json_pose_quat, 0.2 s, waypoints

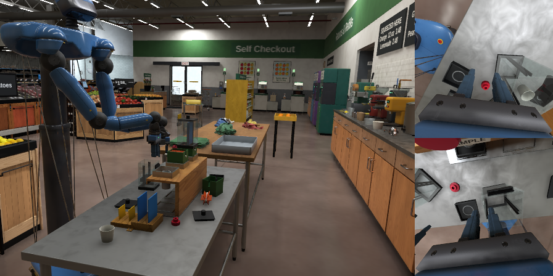R 454 150 196, 0 0 -100, 7 -100 0, 23. L 416 360 144, 3 0 -100, 89 46 3, 41. Base. Camera 1231 -1535 634, -26 95 -18, 96 26 3
{"right": {"position": [0.454, 0.150, 0.196], "rotation": [0.002, -0.999, -0.036, 0.000], "gripper": 0.023}, "left": {"position": [0.416, 0.360, 0.144], "rotation": [0.013, 0.520, 0.854, 0.010], "gripper": 0.041}, "base": [0.000, 0.000, 0.000]}

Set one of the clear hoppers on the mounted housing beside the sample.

{"right": {"position": [0.454, 0.150, 0.195]}, "left": {"position": [0.420, 0.355, 0.128], "rotation": [0.003, 0.501, 0.865, 0.000]}}
